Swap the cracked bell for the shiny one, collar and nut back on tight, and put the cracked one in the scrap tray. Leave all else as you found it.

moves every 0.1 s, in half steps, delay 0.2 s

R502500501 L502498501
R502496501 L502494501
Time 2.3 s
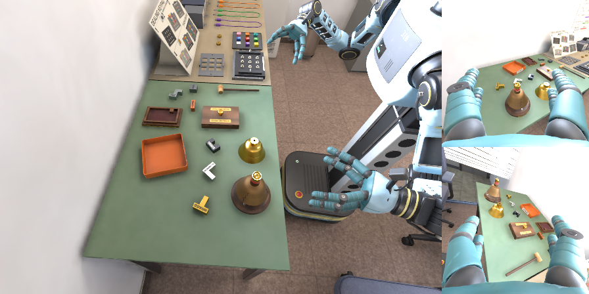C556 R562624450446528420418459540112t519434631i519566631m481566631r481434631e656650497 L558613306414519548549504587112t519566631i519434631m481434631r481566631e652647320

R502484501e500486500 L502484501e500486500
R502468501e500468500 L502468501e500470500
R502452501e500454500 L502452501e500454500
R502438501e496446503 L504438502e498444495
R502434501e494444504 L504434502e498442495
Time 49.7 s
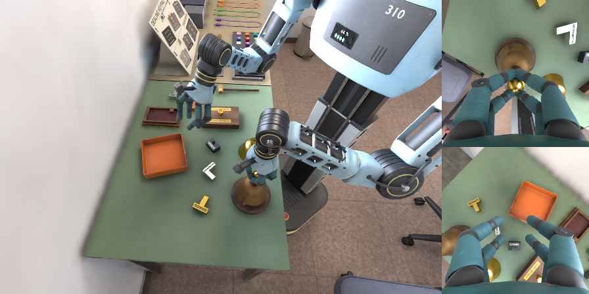C556 R475632364464588470437500577035t519474631i519525631m481525631r481475631e536622432 L527647325500600500438500579000t519505629i519494630m481493630r481505631e599615311

hold
hold
L502498501500500500500
L502490501
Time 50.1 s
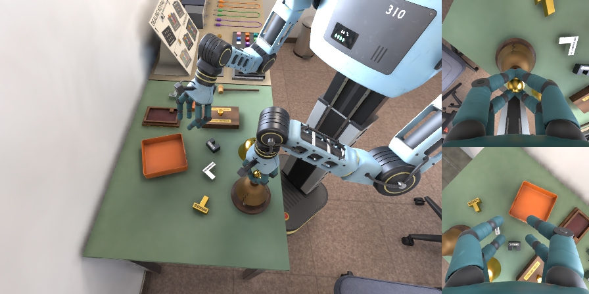C556 R475632364464588470437500577035t519474631i519525631m481525631r481475631e536622432 L527647325500600500435500576000t519505629i519494630m481493630r481505631e599615311

L502474501
L501462489503496504500
L498456472504492511500
L495466442508482520500e523498471
L491484411512472530500
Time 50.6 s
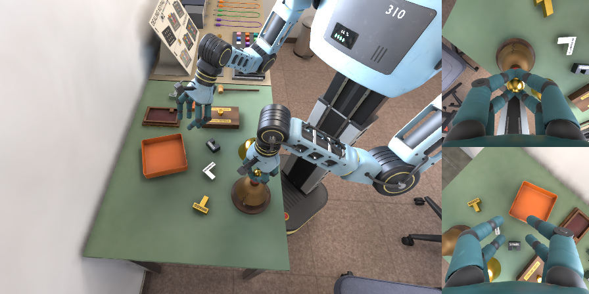C556 R475632364464588470437500577035t519474631i519525631m481525631r481475631e536622432 L527643324499600500434499575000t520504629i519496629m481493630r481505631e598614311

L487506386514466538500
L486526375517462542500
R512500493499498502500 L487548378518464540500
R527502482499492502500 L488570389519468538500
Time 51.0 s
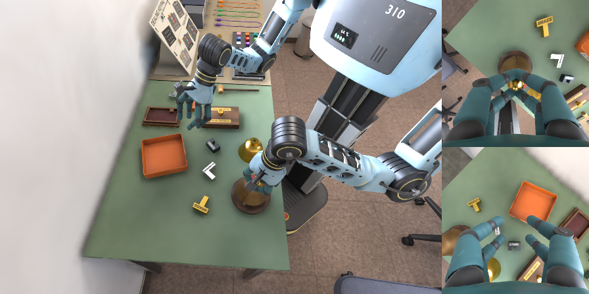C556 R475632364464588470437500577035t519474631i519525631m481525631r481475631e536622432 L523642307479598507424479561000t520504629i519497629m481493630r481505631e606616306

R549504464499484502500 L492592407516472530500
R571508446499476502500 L495610428513478524500
R593512430499468502500 L498618450509484518500
R605514418499464502500 L498616468505490513500e512508512
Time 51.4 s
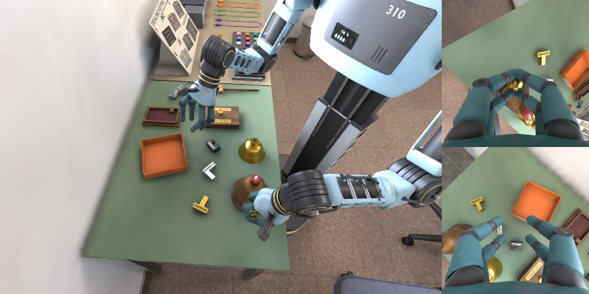C556 R480632360465588468433500574035t519474631i519525631m481525631r481475631e538622431 L521653293463592512421462547000t520504629i519497629m481493630r481505631e615618306

R611514415497462501500 L501602480503494508500
R614514414497462501500e517504475 L501578489502496505500
R615514412497460501500e516502472 L503552495
R615512412496460500500e514500467 L503528499
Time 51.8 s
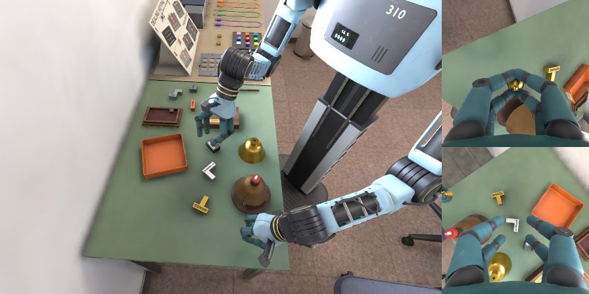C556 R496635347470588462420499560035t519474631i519525631m481525631r481475631e542624428 L520671287456589514421455541000t520504629i519497629m481493630r481505631e616619308

R613512415496462500500
R609512420496464500500
R592512432497468501500 L501500503
R570508448497474501500
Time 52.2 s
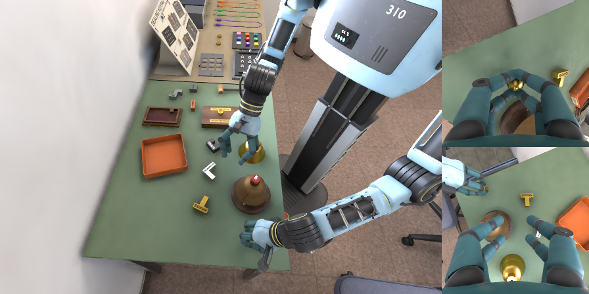C556 R514637332479587455409499541035t519474631i519525631m481525631r481475631e545624422 L520676286455588514421454540000t520504629i519497629m481493630r481505631e615619308

R548504466
R526502484498490499500
R512500495
R504500500
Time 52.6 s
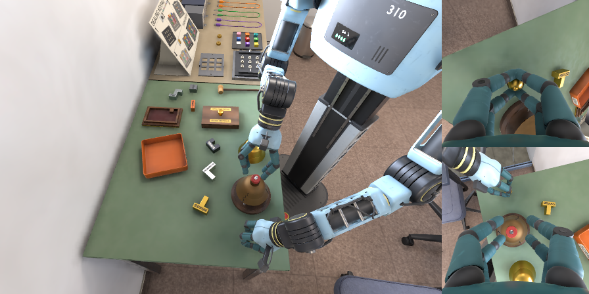C556 R526639323484586452404499529035t519474631i519525631m481525631r481475631e547623418 L520676286455588514421454540000t520504629i519497629m481493630r481505631e615619308

hold
hold
hold
hold
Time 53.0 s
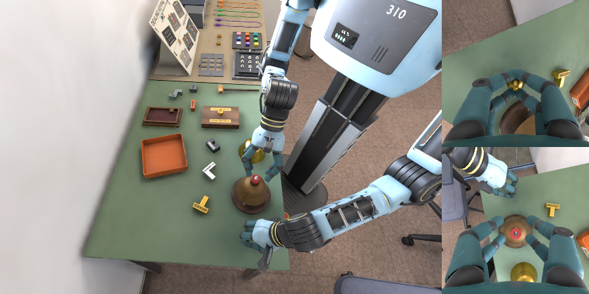C556 R526639323485586451404499528035t519474631i519525631m481525631r481475631e547623418 L520676286455588514421454540000t520504629i519497629m481493630r481505631e615619308

R500500504 L501498503
hold
hold
hold
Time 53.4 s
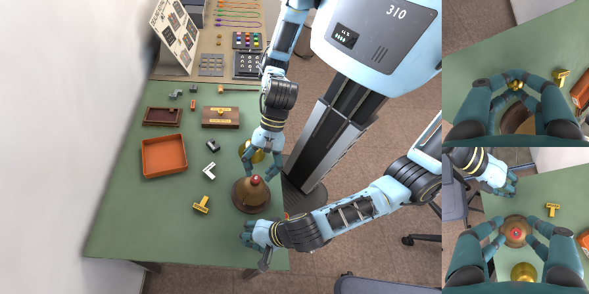C556 R526639323485586451404499528035t519474631i519525631m481525631r481475631e547623418 L520676287455588514421454540000t520504629i519497629m481493630r481505631e615619308

R500512500
R497528496498502499500
R496544494
R496552494
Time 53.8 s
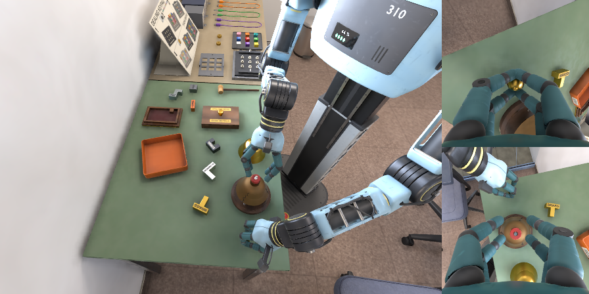C556 R526641322485586451404499528035t519474631i519525631m481525631r481475631e547623419 L520676287455588514421454540000t520504629i519497629m481493630r481505631e615619308

R499548497
R500540500
R501524503
L501498503
